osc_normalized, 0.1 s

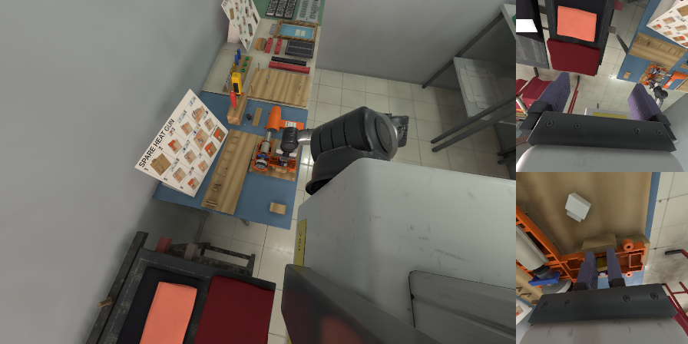R 104 -464 920, 0 1 -100, -100 8 0, 18. L 454 118 1521, 0 0 -100, 0 -100 0, 94. Base. Head -80 69. Camera 170 -56 1711, 6 -36 -93, -98 -17 0

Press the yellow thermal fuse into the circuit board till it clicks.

[0.008, -0.004, 0.000, 0.000, 0.000, 0.000, 1.00, 0.000, 0.000, 0.000, 0.000, 0.000, 0.000, -1.00, 0.000, 0.000, 0.000, 0.000, 0.000]
